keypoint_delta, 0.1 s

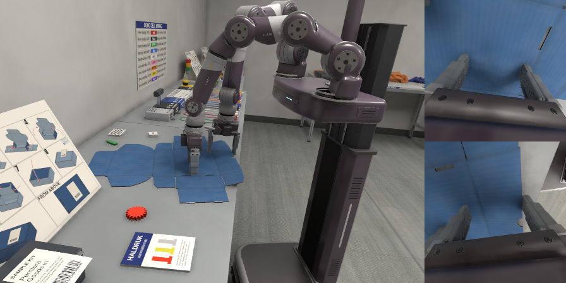R 66 447 1071, -5 100 0, 99 5 15, 91. L -43 463 959, -1 100 0, 16 0 -99, 90. Base. Camera 478, 2 36 93, 100 -6 0

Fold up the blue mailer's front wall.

R501508499503499499494501497 L502513500501500495500500504 B500500500
